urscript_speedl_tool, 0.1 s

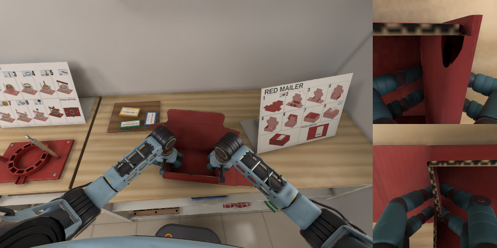R 131 667 269, 1 99 12, -99 0 10, 0, tips 19 -1 128, 19 12 130, -19 7 128, -19 -7 128. L -82 692 290, -3 100 1, -99 -3 11, 26, tips 19 21 109, 19 -22 109, -19 -22 110, -19 22 110. Base. Head 6 54. Camera 690, 0 81 59, 100 0 0

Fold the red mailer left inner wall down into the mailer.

speedl(in_tool([0.000, 0.000, 0.000, 0.00, 0.00, 0.00]), a=5) # right
rq_move(255) # right
set_thumb([0.000, 0.000, 0.000]) # right
set_index([0.000, 0.000, 0.000]) # right
set_middle([0.000, 0.000, 0.000]) # right
set_ring([0.000, 0.000, 0.000]) # right
speedl(in_tool([0.000, 0.000, 0.000, 0.00, 0.00, 0.00]), a=5) # left
rq_move(183) # left
set_thumb([0.000, 0.000, 0.000]) # left
set_index([0.000, 0.000, 0.000]) # left
set_middle([0.000, 0.024, -0.009]) # left
set_ring([0.000, 0.000, 0.000]) # left
set_base([0.000, 0.000, 0.00])
set_head([0.00, 0.00])
